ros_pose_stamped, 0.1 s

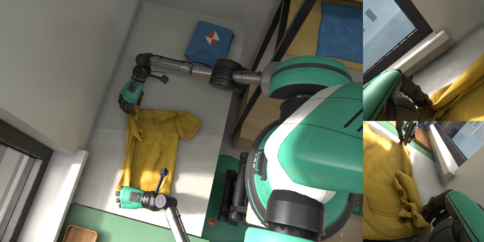R 549 -214 36, 5 18 -98, 30 94 18, 33, tips 15 23 124, 21 71 125, 4 70 125, -12 71 121, -28 73 109. L 485 135 28, 37 3 -93, -93 -7 -37, 0, tips 15 -38 125, 22 -52 126, 6 -51 126, -13 -47 122, -27 -49 110. Base. Camera 247 195 1199, 8 -32 -94, -97 -24 0
right_pose: {position: {x: 0.5493, y: -0.2140, z: 0.0356}, orientation: {x: 0.154, y: 0.984, z: 0.092, w: 0.011}}
right_gripper: {position: 0.0326}
right_thumb: {thumb_x: 0.0151, thumb_y: 0.0229, thumb_z: 0.1241}
right_index: {index_x: 0.0209, index_y: 0.0706, index_z: 0.1251}
right_middle: {middle_x: 0.0042, middle_y: 0.0705, middle_z: 0.1254}
right_ring: {ring_x: -0.0123, ring_y: 0.0708, ring_z: 0.1212}
right_little: {little_x: -0.0277, little_y: 0.0729, little_z: 0.1092}
left_pose: {position: {x: 0.4845, y: 0.1346, z: 0.0279}, orientation: {x: -0.720, y: 0.668, z: -0.129, w: 0.139}}
left_gripper: {position: 0.0000}
left_thumb: {thumb_x: 0.0149, thumb_y: -0.0377, thumb_z: 0.1248}
left_index: {index_x: 0.0219, index_y: -0.0520, index_z: 0.1262}
left_middle: {middle_x: 0.0061, middle_y: -0.0508, middle_z: 0.1259}
left_ring: {ring_x: -0.0126, ring_y: -0.0473, ring_z: 0.1218}
left_little: {little_x: -0.0272, little_y: -0.0488, little_z: 0.1096}
base: {forward: 0.0000, left: 0.0000, turn_left: 0.000}

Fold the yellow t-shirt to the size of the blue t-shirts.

right_pose: {position: {x: 0.5492, y: -0.2144, z: 0.0466}, orientation: {x: 0.165, y: 0.984, z: 0.065, w: 0.009}}
right_gripper: {position: 0.0324}
right_thumb: {thumb_x: 0.0151, thumb_y: 0.0230, thumb_z: 0.1241}
right_index: {index_x: 0.0211, index_y: 0.0713, index_z: 0.1249}
right_middle: {middle_x: 0.0043, middle_y: 0.0709, middle_z: 0.1255}
right_ring: {ring_x: -0.0123, ring_y: 0.0714, ring_z: 0.1212}
right_little: {little_x: -0.0276, little_y: 0.0730, little_z: 0.1091}
left_pose: {position: {x: 0.4845, y: 0.1346, z: 0.0278}, orientation: {x: -0.720, y: 0.668, z: -0.129, w: 0.139}}
left_thumb: {thumb_x: 0.0217, thumb_y: -0.0843, thumb_z: 0.0953}
left_index: {index_x: 0.0176, index_y: -0.0222, index_z: 0.1099}
left_middle: {middle_x: 0.0048, middle_y: -0.0368, middle_z: 0.1179}
left_little: {little_x: -0.0279, little_y: -0.0495, little_z: 0.1095}
base: {forward: 0.0002, left: 0.0001, turn_left: 0.000}
